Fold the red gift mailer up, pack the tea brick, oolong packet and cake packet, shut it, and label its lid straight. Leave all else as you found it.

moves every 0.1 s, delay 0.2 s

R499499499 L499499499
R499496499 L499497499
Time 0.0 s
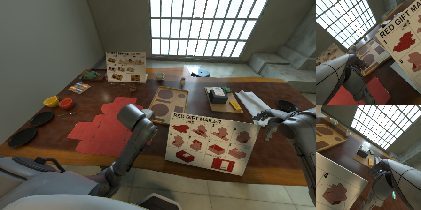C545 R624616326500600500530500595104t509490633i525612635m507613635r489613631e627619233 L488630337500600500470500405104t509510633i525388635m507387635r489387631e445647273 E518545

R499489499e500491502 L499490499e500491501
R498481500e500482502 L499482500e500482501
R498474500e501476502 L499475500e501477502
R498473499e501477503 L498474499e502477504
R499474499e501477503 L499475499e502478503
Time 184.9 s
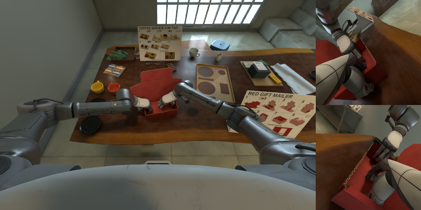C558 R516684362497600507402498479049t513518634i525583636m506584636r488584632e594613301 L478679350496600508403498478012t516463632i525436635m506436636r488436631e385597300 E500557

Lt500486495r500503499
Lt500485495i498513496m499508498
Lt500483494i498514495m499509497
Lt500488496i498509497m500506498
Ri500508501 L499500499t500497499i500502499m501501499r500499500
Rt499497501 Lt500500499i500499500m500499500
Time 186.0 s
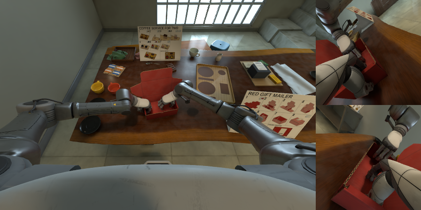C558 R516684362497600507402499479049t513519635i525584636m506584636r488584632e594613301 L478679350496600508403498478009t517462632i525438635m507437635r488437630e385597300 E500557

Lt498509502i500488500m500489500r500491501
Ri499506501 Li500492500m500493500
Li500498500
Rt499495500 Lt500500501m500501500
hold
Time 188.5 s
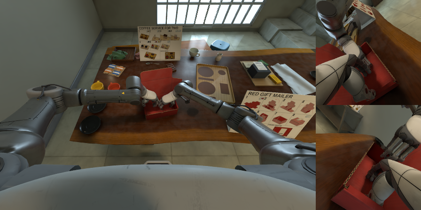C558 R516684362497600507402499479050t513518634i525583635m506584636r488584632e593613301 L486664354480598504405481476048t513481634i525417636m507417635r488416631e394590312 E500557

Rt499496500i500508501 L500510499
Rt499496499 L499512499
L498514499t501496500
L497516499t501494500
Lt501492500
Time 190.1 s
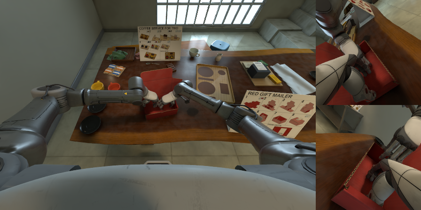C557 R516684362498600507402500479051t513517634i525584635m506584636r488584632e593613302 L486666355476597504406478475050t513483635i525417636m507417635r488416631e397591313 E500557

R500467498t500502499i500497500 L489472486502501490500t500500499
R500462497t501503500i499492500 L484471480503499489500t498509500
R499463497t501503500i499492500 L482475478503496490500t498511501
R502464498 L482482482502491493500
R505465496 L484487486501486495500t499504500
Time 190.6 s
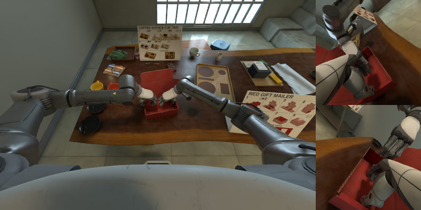C558 R517673361499600507402500479054t513516634i525589636m506584636r488584632e598610301 L482655349488599506404490475040t515473633i525417636m507417635r488416631e385587305 E500557

R511469491 L487490487501483496500
R514473487 L488492486501482497500
R511483489 L488494485501481497500
L489495486502483497500
L493498492501489498500
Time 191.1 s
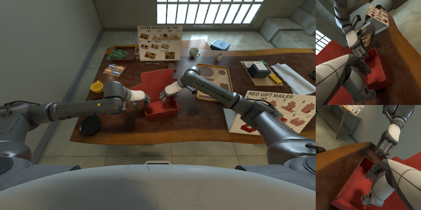C558 R521655358499600508402500479050t513518634i525584636m506584636r488584632e607604301 L474648341496600508412500452048t513482634i525417636m507417635r488416631e374592290 E500557

L497500497
hold
hold
hold
hold
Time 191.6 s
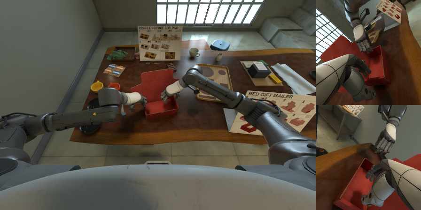C558 R522654357499600507402500479050t513518634i525584636m506584636r488584632e608603301 L471647338498600508422504438049t513482634i525417636m507417635r488416631e372597282 E500557

hold
L500500498
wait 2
L500499499
hold
R511496503500502500500 L493490500501501499500
R531490512500506500500 L480473500501503498500
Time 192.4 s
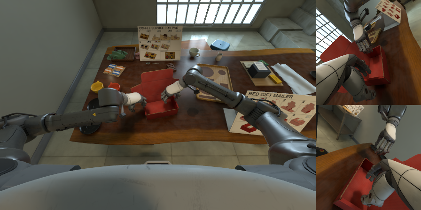C558 R522654357499600507402500479050t513518634i525584636m506584636r488584632e608603301 L471647338498600508422504438049t513482634i525417636m507417635r488416631e372597282 E500557

R545484517500509500500 L469462500500504497500
R549483518499510500500 L465459501500505497500
R550483518499510500500 L462460501500505497500
R550484517499510500500 L460463501499505497500e472431482
R551483516499511500500 L458465502499505496500
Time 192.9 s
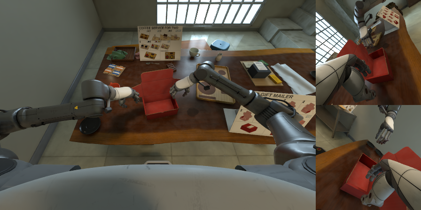C558 R538648364499600507400500490050t513518634i525584636m506584636r488584632e617598298 L460634338502600509418507443049t513482634i525417636m507417635r488416631e360580278 E500557

R551484515500511500500 L457469502499505496500
R551483513500510500500 L456472501500506496500
R551483510499510500500 L455474502500506496500
R552482508499511500500 L453477503500505497500
R552483506499511500500 L452480502499505497500
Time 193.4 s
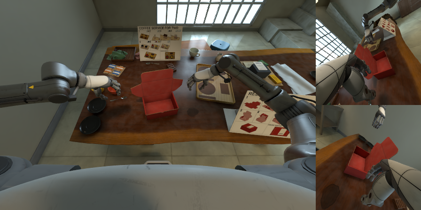C558 R565640373500600506400499510050t513518634i525584636m506584636r488584632e628590292 L438617339510599509414513451049t513482634i525417636m507417635r488416631e349545266 E500557

R552483502499511500500 L463484501499505497500
R552482498499511500500 L482491500
R552482496500511499500
R550483494500511500500 L500499499499500500500
R549483493499511500500
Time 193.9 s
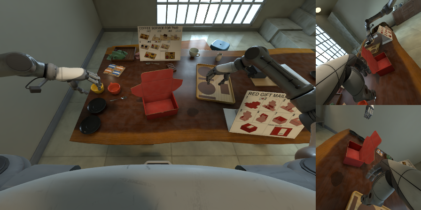C558 R593631375500600504405499530050t513518634i525584636m506584636r488584632e638581284 L419608341516598508411518458049t513482634i525417636m507417635r488416631e349531257 E500557

R548484492499510500500e513481486
R548483492499510500500
R549483492499510500500
R548483492499510500500
R548484491499510500500
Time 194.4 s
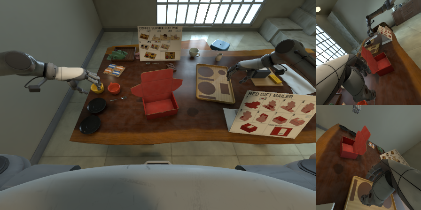C558 R619622372500600503412499548050t513518634i525584636m506584636r488584632e646571274 L419608341516598507411517458049t513482634i525417636m507417635r488416631e348531257 E500557

R548484491499510499500
R548483491499510499500
R548483490500510500500
R548484490500510500500
R548484490499510499500
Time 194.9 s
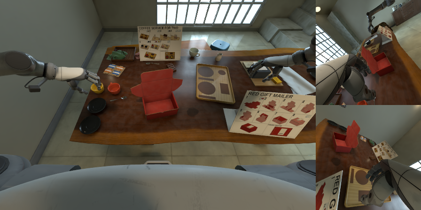C558 R645614368500600501423500563050t513518634i525584636m506584636r488584632e650564269 L419608341516598507411517458049t513482634i525417636m507417635r488416631e348531257 E500557

R548483490499510499500
R536487491499508499500e500489505
R517494495
R503498498
hold
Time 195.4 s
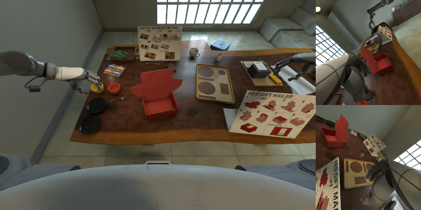C558 R669606364500600500435500576050t513518634i525584636m506584636r488584632e651558268 L419608341516599507411517458049t513482634i525417636m507417635r488416631e348531257 E500557

hold
hold
hold
R498498498
hold
hold
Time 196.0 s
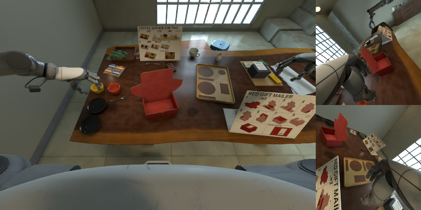C558 R671606363501600500435501576050t513518634i525584636m506584636r488584632e651558268 L419608341516599507411517458049t513482634i525417636m507417635r488416631e348531257 E500557

hold
R499499499 B500499501
B499496502
L499499499 B498491504
B496485507
B495480510
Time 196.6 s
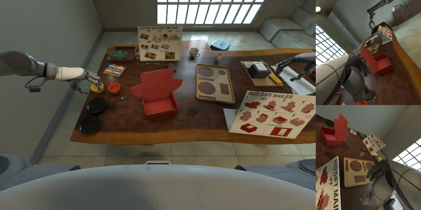C558 R670605363501600500435501576050t513518634i525584636m506584636r488584632e651558268 L419608341516598507411517458049t513482634i525417636m507417635r488416631e349531257 E500557

B494476513
B493471515
B492467517
B491462519
B490458522
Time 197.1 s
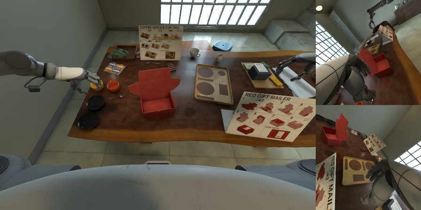C558 R670605363501600500435501576050t513518634i525584636m506584636r488584632e651558268 L419608341516598507411517458049t513482634i525417636m507417635r488416631e348531257 E500557

B489454524
B489450525
B488446527
B487443529
B486440531
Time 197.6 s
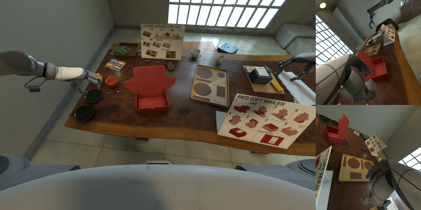C558 R670605363501600500435501576050t513518634i525584636m506584636r488584632e651558268 L419608341516598507411517458049t513482634i525417636m507417635r488416631e349531257 E500557

B486437532
B485434533
B485432534
B485431536
B485429537
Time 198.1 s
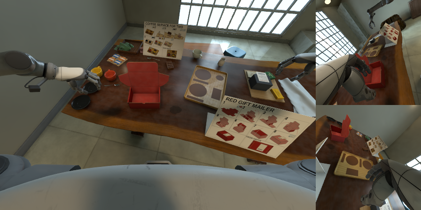C558 R670605363501600500435501576050t513518634i525584636m506584636r488584632e651558268 L419608341516598507411517458049t513482634i525417636m507417635r488416631e349531257 E500557

B484428536
B484426537
B484427537
B484426538
B484427537
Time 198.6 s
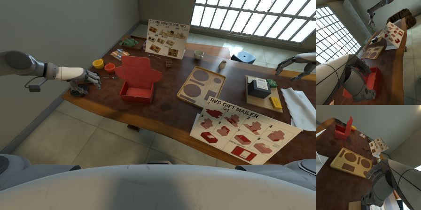C558 R670606363501600500435501576050t513518634i525584636m506584636r488584632e651558268 L419608341516598507411517458049t513482634i525417636m507417635r488416631e348531257 E500557

B484427537
B484428537
B484429536
B485431535
L499500499 B485433534
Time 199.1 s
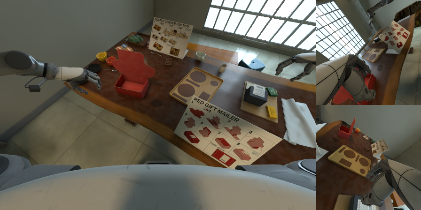C558 R670606363501600500435501576050t513518634i525584636m506584636r488584632e651558268 L419608341516598507411517458049t513482634i525417636m507417635r488416631e348531257 E500557

B485434534
B486437532
B487440531
B487444529
B488447527
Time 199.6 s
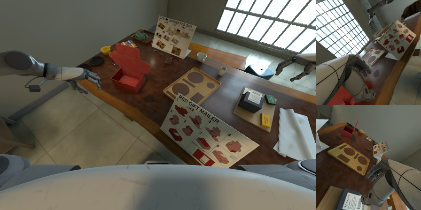C558 R670606364501600500435501576050t513518634i525584636m506584636r488584632e651558269 L418608341516599507411517458049t513482634i525417636m507417635r488416631e348531257 E500557

B489450525
B489453523
B490458521
B491463519
B492468517
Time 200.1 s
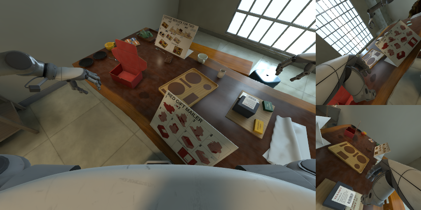C558 R670606363501600500435501576050t513518634i525584636m506584636r488584632e651558268 L418608341516599507411517458049t513482634i525417636m507417635r488416631e348531257 E500557

B493472515
B495476512
B496481510
B497487507
B497491504
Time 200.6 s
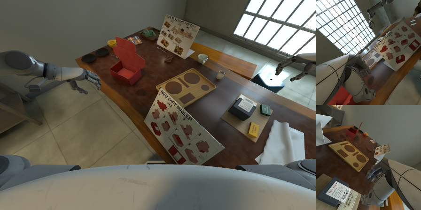C558 R670606363501600500435501576050t513518634i525584636m506584636r488584632e651558268 L418608341516599507411517458049t513482634i525417636m507417635r488416631e348531257 E500557

hold
hold
hold
hold
hold
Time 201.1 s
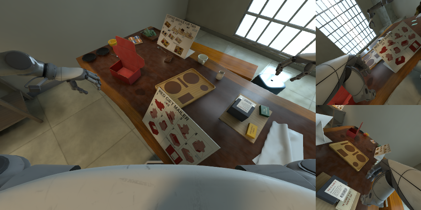C558 R670606363501600500435501576050t513518634i525584636m506584636r488584632e650558268 L418608341516599507411517458049t513482634i525417636m507417635r488416631e348531257 E500557

hold
hold
hold
hold
hold
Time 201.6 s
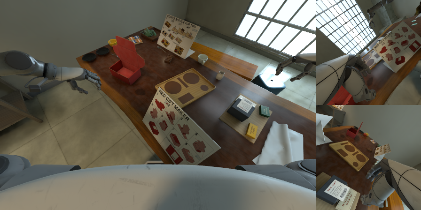C558 R670606363501600500435501576050t513518634i525584636m506584636r488584632e651558268 L418608341516599507411517458049t513482634i525417636m507417635r488416631e348531257 E500557

R499501499 L499502499
R499506499e499508503 L500507499e500509502
R499512498e499515502 L500512499e500515502
R499517499e499519502 L500517499e500520502
R499521499e499521503 L499521499e500522502
R499524499e499524503 L499525499e500525503
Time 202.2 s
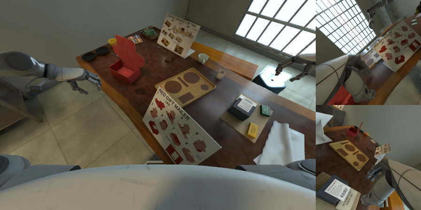C558 R670606363501600500435501576050t513518634i525584636m506584636r488584632e651558268 L419609341516599507411517458049t513482634i525417636m507417635r488416631e348532257 E500557

R499521499e499523502 L499522499e500523502
R499521499e499523503 L499521499e500523502
R499520498e499522503 L499521498e500523502
R499517498e499519502 L500518499e500520502
R499515499e499518503 L500516499e500519502
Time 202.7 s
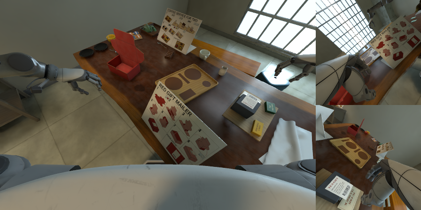C558 R670607363501600500435501576050t513518634i525584636m506584636r488584632e651558268 L418610341516599507411517458049t513482634i525417636m507417635r488416631e348532258 E500557

R500515499e499518503 L499515499e500518501
R499516499e499518503 L499516499e500519501
R499516499e499518502 L499517499e500519502
R499515499e499518502 L500517499e500518502
R499516499e499518502 L500517499e500519502
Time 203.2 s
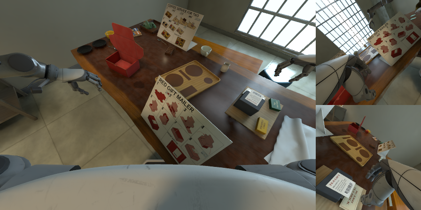C558 R670608363501600500435501576050t513518634i525584636m506584636r488584632e651559268 L418610341516599507411517458049t513482634i525417636m507417635r488416631e348532258 E500557

R499516499e499518502 L499516499e500519501
R500516499e499519502 L499516499e500519501
R500518498e499521502 L499519499e500521501
R499519498e499521502 L500520499e500522502
R499517499e499519502 L500517499e500520502
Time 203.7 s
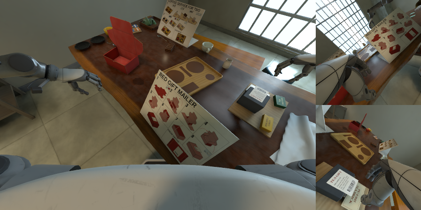C558 R670607363501600500435501576050t513518634i525584636m506584636r488584632e651558268 L418610341516599507411517458049t513482634i525417636m507417635r488416631e348532258 E500557

R499515499e499518503 L499516499e500519501
R499514499e499517502 L499516499e500518501
R499516499e499518502 L499517499e500518502
R499516499e499518503 L499516499e500518501
R499513499e499516502 L500513499e500517501
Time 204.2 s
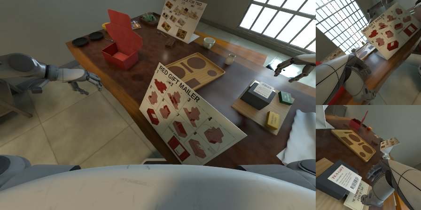C558 R670608363501600500435501576050t513518634i525584636m506584636r488584632e651559268 L418610341516599507411517458049t513482634i525417636m507417635r488416631e348532258 E500557

R499507499e500513502 L500508499e501514500
hold
L499500499
hold
hold
